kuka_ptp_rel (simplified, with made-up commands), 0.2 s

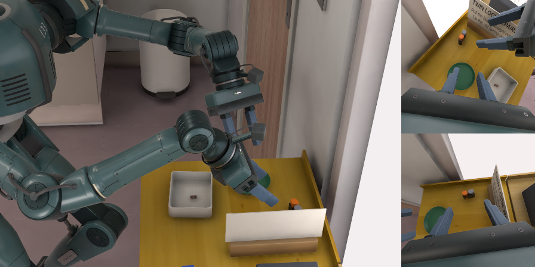R joints 71 9 -43 64 -131 74 0, 687 -28 103, 54 40 -74, 60 -80 0, 70. L joints 75 26 -56 87 -115 81 15, 606 71 114, 46 -35 -81, -60 -80 1, 40. Torso joints 250. Base. Camera 954 -911 920, -33 73 -60, 91 42 1

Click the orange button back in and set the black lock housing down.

END
